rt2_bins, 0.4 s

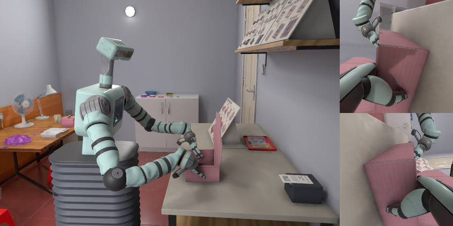R 524 -146 35, 61 11 -79, 2 99 15, 8, tips 14 34 105, 17 54 104, 4 56 104. L 527 92 34, 60 -14 -79, 1 99 -16, 12, tips 16 -34 105, 18 -57 104, 3 -59 104. Base. Camera 433 -1316 573, -5 98 -20, 100 5 -2

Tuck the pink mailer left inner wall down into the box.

0 124 88 128 128 129 93 255 128 128 128 128 128 128 128 128 128 155 85 129 128 127 93 255 128 128 128 128 128 128 128 128 128 128 128 128
